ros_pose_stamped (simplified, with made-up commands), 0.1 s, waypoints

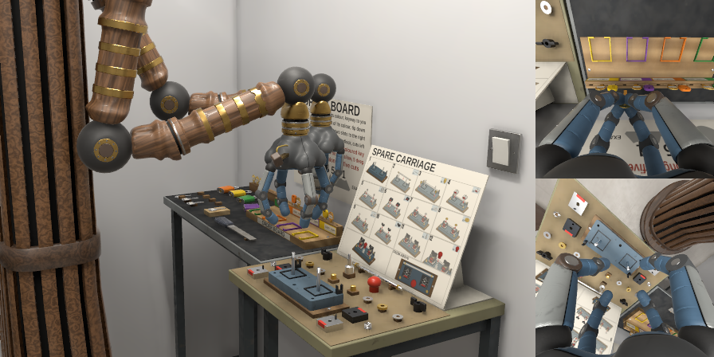R 374 -305 184, 0 0 -100, 10 100 0, 78, tips 0 -49 179, 49 0 179, 0 48 179, -48 0 179. L 657 32 138, 2 1 -100, -70 71 0, 3, tips 0 11 178, 11 0 178, 0 -12 178, -11 -1 178. Base. Camera -355 -1538 598, 46 86 -23, 88 -47 0
right_pose: {position: {x: 0.3741, y: -0.3049, z: 0.1840}, orientation: {x: 0.049, y: 0.999, z: 0.001, w: 0.000}}
right_gripper: {position: 0.0776}
right_thumb: {thumb_x: 0.0000, thumb_y: -0.0489, thumb_z: 0.1792}
right_index: {index_x: 0.0491, index_y: 0.0002, index_z: 0.1791}
right_middle: {middle_x: 0.0004, middle_y: 0.0483, middle_z: 0.1792}
right_ring: {ring_x: -0.0483, ring_y: -0.0001, ring_z: 0.1790}
left_pose: {position: {x: 0.6572, y: 0.0319, z: 0.1383}, orientation: {x: -0.380, y: 0.925, z: 0.002, w: 0.010}}
left_gripper: {position: 0.0031}
left_thumb: {thumb_x: 0.0000, thumb_y: 0.0109, thumb_z: 0.1780}
left_index: {index_x: 0.0110, index_y: 0.0004, index_z: 0.1776}
left_middle: {middle_x: 0.0000, middle_y: -0.0117, middle_z: 0.1776}
left_ring: {ring_x: -0.0108, ring_y: -0.0008, ring_z: 0.1782}
base: {forward: 0.0000, left: 0.0000, turn_left: 0.000}

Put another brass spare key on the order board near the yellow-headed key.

right_pose: {position: {x: 0.3739, y: -0.3044, z: 0.1842}, orientation: {x: 0.049, y: 0.999, z: 0.000, w: 0.000}}
right_gripper: {position: 0.0777}
right_thumb: {thumb_x: 0.0000, thumb_y: -0.0488, thumb_z: 0.1791}
right_index: {index_x: 0.0490, index_y: 0.0002, index_z: 0.1792}
right_middle: {middle_x: 0.0004, middle_y: 0.0486, middle_z: 0.1793}
right_ring: {ring_x: -0.0483, ring_y: 0.0000, ring_z: 0.1792}
left_pose: {position: {x: 0.6567, y: 0.0313, z: 0.1363}, orientation: {x: -0.379, y: 0.925, z: -0.003, w: 0.012}}
left_gripper: {position: 0.0000}
left_thumb: {thumb_x: 0.0000, thumb_y: -0.0028, thumb_z: 0.1698}
left_index: {index_x: -0.0070, index_y: -0.0036, index_z: 0.1666}
left_middle: {middle_x: 0.0006, middle_y: 0.0079, middle_z: 0.1649}
left_ring: {ring_x: 0.0092, ring_y: 0.0051, ring_z: 0.1652}
base: {forward: 0.0000, left: -0.0004, turn_left: 0.000}
